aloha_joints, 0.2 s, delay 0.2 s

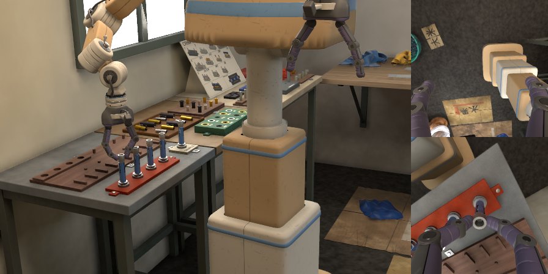R joints 9 55 -45 107 -68 -42 145, 205 -361 96, 0 1 -100, 87 -49 -1, 13, tips 0 -15 145, 0 15 146. L joints 117 48 -102 133 -84 19 -95, 294 285 415, 0 0 -100, 0 -100 0, 126, tips 0 75 146, 0 -74 147. Torso joints 732. Base. Camera 1383 713 641, -79 -53 -30, -54 84 -3
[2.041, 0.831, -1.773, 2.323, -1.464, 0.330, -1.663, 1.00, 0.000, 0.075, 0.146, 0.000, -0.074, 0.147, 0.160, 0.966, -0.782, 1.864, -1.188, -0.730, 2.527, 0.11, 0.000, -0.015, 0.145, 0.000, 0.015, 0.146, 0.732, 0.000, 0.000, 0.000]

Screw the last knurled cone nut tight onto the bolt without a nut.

[2.041, 0.831, -1.773, 2.323, -1.464, 0.329, -1.663, 1.00, 0.000, 0.075, 0.146, 0.000, -0.074, 0.147, 0.173, 0.971, -0.801, 1.860, -1.179, -0.722, 2.392, 0.00, 0.000, 0.006, 0.134, 0.000, -0.017, 0.128, 0.732, 0.000, 0.000, 0.000]
